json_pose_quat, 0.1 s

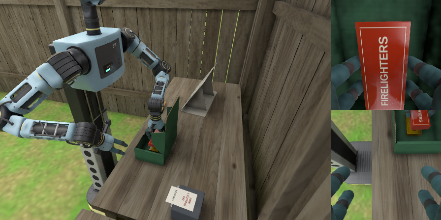R 231 -252 200, 0 57 -82, 100 0 0, 90, tips 19 -53 131, 19 53 131, -19 54 131, -19 -54 131. L 338 -3 75, 0 0 -100, -100 0 0, 52, tips 19 31 131, 19 -37 131, -19 -36 131, -19 32 131. Base. Camera 653 -755 808, -27 79 -56, 95 32 -1
{"right": {"position": [0.231, -0.252, 0.200], "rotation": [0.212, -0.675, -0.674, -0.213], "gripper": 0.090, "thumb": [0.019, -0.053, 0.131], "index": [0.019, 0.053, 0.131], "middle": [-0.019, 0.054, 0.131], "ring": [-0.019, -0.054, 0.131]}, "left": {"position": [0.338, -0.003, 0.075], "rotation": [0.000, -0.708, 0.706, 0.003], "gripper": 0.052, "thumb": [0.019, 0.031, 0.131], "index": [0.019, -0.037, 0.131], "middle": [-0.019, -0.036, 0.131], "ring": [-0.019, 0.032, 0.131]}, "base": [0.000, 0.000, 0.000]}

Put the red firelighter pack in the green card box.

{"right": {"position": [0.230, -0.252, 0.200], "rotation": [0.211, -0.675, -0.674, -0.213], "gripper": 0.091, "thumb": [0.019, -0.054, 0.131], "index": [0.019, 0.054, 0.131], "ring": [-0.019, -0.055, 0.131]}, "left": {"position": [0.340, -0.003, 0.038], "rotation": [0.001, -0.708, 0.707, 0.000], "gripper": 0.037, "thumb": [0.019, 0.019, 0.128], "index": [0.019, -0.016, 0.128], "middle": [-0.019, -0.016, 0.127], "ring": [-0.019, 0.012, 0.126]}}
